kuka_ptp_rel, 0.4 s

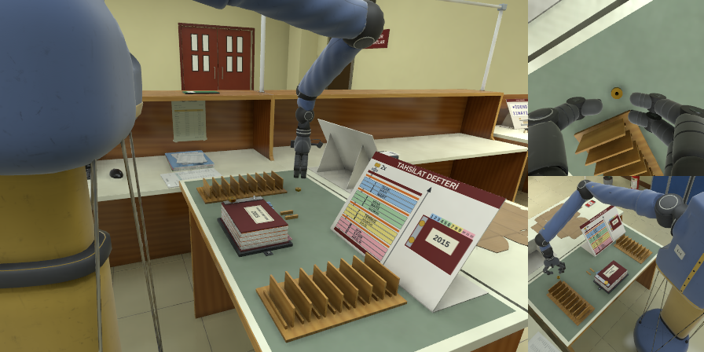R joints 69 71 -98 82 -61 -3 -65, 650 -712 873, 1 1 -100, -97 26 -1, 39, tips 0 -32 159, 15 30 160, -15 30 161. Torso joints 922. Base. Camera -664 -379 1333, 94 -12 -33, -12 -99 3

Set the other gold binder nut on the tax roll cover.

PTP_REL {A1 -1.40, A2 -1.37, A3 -1.26, A4 -1.93, A5 2.70, A6 0.37, A7 -9.25}
GRIP(38.8)
